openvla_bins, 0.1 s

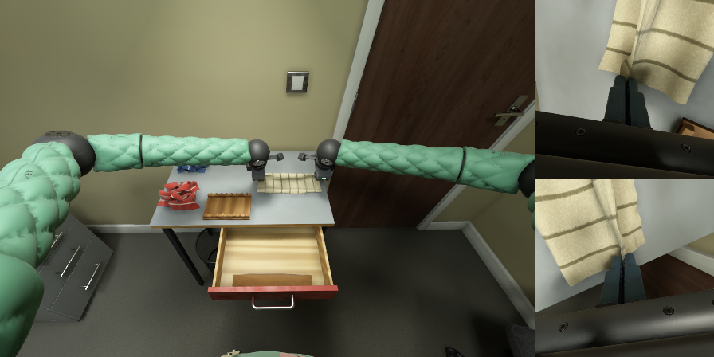R 211 -18 938, 0 35 94, 0 -94 35, 3. L -36 -18 941, 0 34 94, 0 94 -34, 2. Base. Head 0 46. Camera 1517, 0 -69 -72

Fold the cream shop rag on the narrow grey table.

127 126 134 131 127 128 0 128 126 136 131 127 127 5 128 128 128 128 128
